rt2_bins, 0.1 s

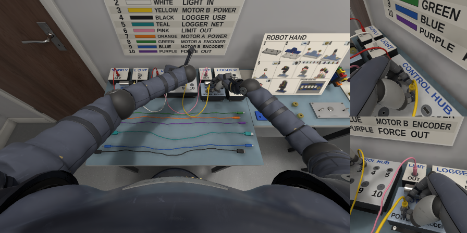R 584 -179 66, 5 57 -82, 100 -9 0, 3, tips 13 34 124, 16 60 125, 7 45 62, -10 44 56, -22 42 51. L 694 3 65, 54 -20 -82, -34 -94 0, 4, tips 14 -34 124, 16 -60 125, 6 -44 69, -10 -42 61, -22 -40 55. Base. Head 0 63. Camera 114 0 667, 45 0 -89, 0 -100 0

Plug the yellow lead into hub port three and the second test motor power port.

0 128 128 128 128 128 128 231 129 126 128 128 130 128 128 128 130 128 128 128 128 128 128 128 128 128 128 128 128 223 128 129 128 128 127 128 128 128 128 128 128 128 128 128 128 128 128 128 128 128
